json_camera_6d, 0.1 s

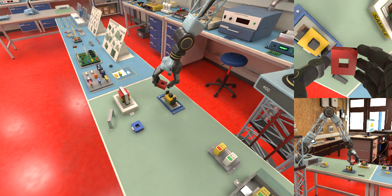R 98 -92 859, -25 65 71, -93 -38 2, 52, tips 0 -39 176, 30 36 178, 0 36 178, -30 36 178. Base. Camera 653, -3 -73 -68
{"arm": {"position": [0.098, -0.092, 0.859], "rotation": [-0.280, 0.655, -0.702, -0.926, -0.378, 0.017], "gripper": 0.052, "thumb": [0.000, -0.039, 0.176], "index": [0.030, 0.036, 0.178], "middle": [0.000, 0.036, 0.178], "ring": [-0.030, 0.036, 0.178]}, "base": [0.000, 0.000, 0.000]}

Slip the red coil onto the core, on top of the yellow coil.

{"arm": {"position": [0.122, -0.080, 0.846], "rotation": [0.025, 0.710, -0.704, -0.989, -0.086, -0.122], "gripper": 0.037, "thumb": [0.000, -0.025, 0.172], "index": [0.030, 0.027, 0.176], "middle": [0.000, 0.027, 0.176], "ring": [-0.030, 0.029, 0.176]}, "base": [0.000, 0.000, 0.000]}
